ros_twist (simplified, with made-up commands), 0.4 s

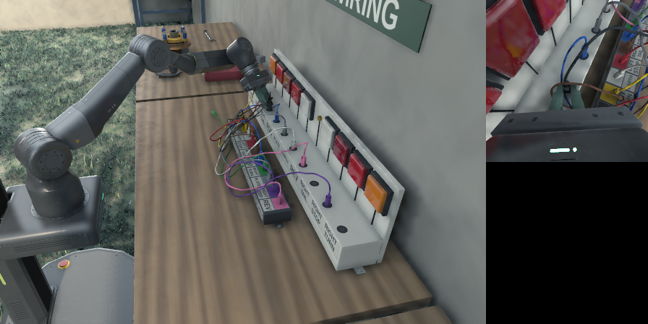R 786 232 884, 33 -59 -74, -87 -49 0, 14. Base. Camera 407 -982 1520, 19 79 -58, 97 -23 0

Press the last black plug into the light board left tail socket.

twist: {linear: {x: 0.000, y: -0.001, z: 0.001}, angular: {x: 0.00, y: 0.01, z: 0.00}}
gripper: {position: 0.029}
cmd_vel: {linear: {x: 0.000, y: 0.000}, angular: {z: 0.000}}
